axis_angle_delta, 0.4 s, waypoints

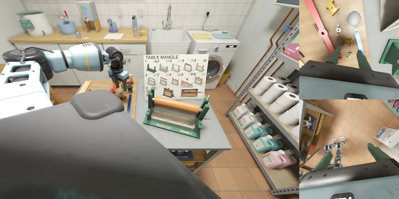R 307 -344 328, -1 0 -100, 0 -100 0, 110. L 390 569 119, -1 0 -100, 28 -96 0, 50. Base. Head 45 46. Camera 125 57 576, 50 49 -72, 70 -71 0

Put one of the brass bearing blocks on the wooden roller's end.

right position: 0.0 0.0 0.0
left position: -0.2 0.6 -0.9; rotation: -0.07 0.06 1.00 1.4
base: 0.0 0.0 0.0
head: -0.1 0.0
